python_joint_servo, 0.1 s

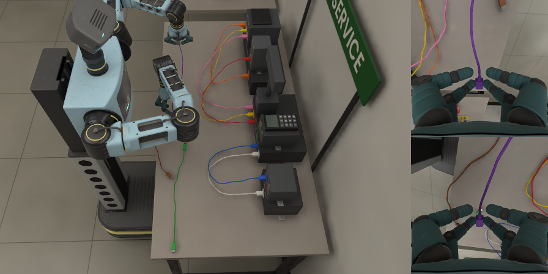R joints 87 -8 -96 103 86 -100 90, 272 72 122, 10 -24 -97, 92 38 0, 17, tips 19 -17 109, 19 17 109, -19 14 130, -19 -13 130. L joints 103 107 -100 137 76 -102 31, 295 435 171, -1 26 -97, -100 -3 0, 17, tips 19 17 109, 19 -16 109, -19 -14 129, -19 13 130. Torso joints 741. Base. Camera 382 -783 1270, 2 53 -85, 100 -3 1
right.servo_j([1.517, -0.147, -1.677, 1.803, 1.493, -1.752, 1.564])
right.gripper.move(0.017)
right.move_thumb(0.019, -0.017, 0.109)
right.move_index(0.019, 0.017, 0.109)
right.move_middle(-0.019, 0.014, 0.130)
right.move_ring(-0.019, -0.013, 0.130)
left.servo_j([1.791, 1.865, -1.743, 2.396, 1.328, -1.781, 0.538])
left.gripper.move(0.017)
left.move_thumb(0.019, 0.017, 0.109)
left.move_index(0.019, -0.016, 0.109)
left.move_middle(-0.019, -0.014, 0.129)
left.move_ring(-0.019, 0.013, 0.130)
torso.move(0.741)
base.move(0.000, 0.000, 0.000)

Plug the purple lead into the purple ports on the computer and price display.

right.servo_j([1.532, -0.100, -1.686, 1.790, 1.462, -1.729, 1.389])
right.gripper.move(0.018)
right.move_middle(-0.019, 0.000, 0.124)
right.move_ring(-0.019, 0.000, 0.124)
left.servo_j([1.785, 1.786, -1.746, 2.401, 1.338, -1.764, 0.525])
left.move_middle(-0.019, 0.000, 0.124)
left.move_ring(-0.019, 0.000, 0.124)
